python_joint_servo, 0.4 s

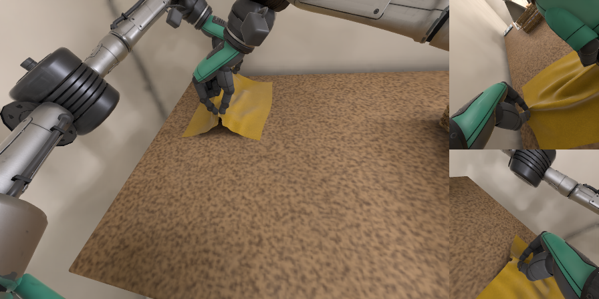R joints 119 -4 -86 56 120 -70 -44, 544 199 856, -1 0 -100, -22 97 0, 0, tips 15 39 123, 17 53 124, 7 45 63, -10 43 56, -22 42 51. L joints 112 30 -69 39 106 -85 -70, 730 232 855, 10 2 -99, -21 98 0, 0, tips 16 -42 123, 16 -56 124, 7 -45 63, -10 -43 56, -22 -42 51. Torso joints 80. Base. Head 22 28. Camera 244 35 1093, 59 33 -74, 35 -93 -14
right.servo_j([2.075, -0.073, -1.498, 0.986, 2.089, -1.221, -0.776])
right.gripper.move(0.000)
right.move_thumb(0.015, 0.039, 0.123)
right.move_index(0.017, 0.053, 0.124)
right.move_middle(0.007, 0.045, 0.063)
right.move_ring(-0.010, 0.043, 0.056)
right.move_little(-0.022, 0.042, 0.051)
left.servo_j([1.956, 0.527, -1.206, 0.686, 1.858, -1.487, -1.223])
left.gripper.move(0.000)
left.move_thumb(0.016, -0.042, 0.123)
left.move_index(0.016, -0.056, 0.124)
left.move_middle(0.007, -0.045, 0.063)
left.move_ring(-0.010, -0.043, 0.056)
left.move_little(-0.022, -0.042, 0.051)
torso.move(0.080)
base.move(0.000, 0.000, 0.000)
head.move(0.386, 0.488)

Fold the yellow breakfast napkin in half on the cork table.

right.servo_j([2.116, 0.001, -1.473, 1.070, 2.088, -1.236, -0.711])
right.move_thumb(0.016, 0.045, 0.121)
right.move_index(0.017, 0.048, 0.123)
right.move_little(-0.021, 0.041, 0.051)
left.servo_j([2.032, 0.464, -1.257, 0.615, 1.902, -1.519, -1.223])
left.move_thumb(0.016, -0.046, 0.122)
left.move_index(0.017, -0.052, 0.123)
left.move_middle(0.007, -0.044, 0.063)
head.move(0.385, 0.488)
